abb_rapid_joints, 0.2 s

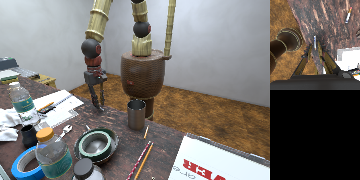R joints -6 21 40 87 0 31 109, 584 58 933, 1 0 -100, 97 -22 1, 23. Torso joints 330. Camera 985 531 1321, -75 -47 -47, -53 85 0
MoveAbsJ [-5.9,20.9,40.2,86.9,-0.3,31.4,109.0], vmax, fine, tool0;
g_MoveTo 23.2;
Set_torso [330.4];

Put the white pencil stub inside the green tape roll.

MoveAbsJ [-6.3,21.8,40.3,86.3,-0.4,31.1,109.5], vmax, fine, tool0;
g_MoveTo 0.2;
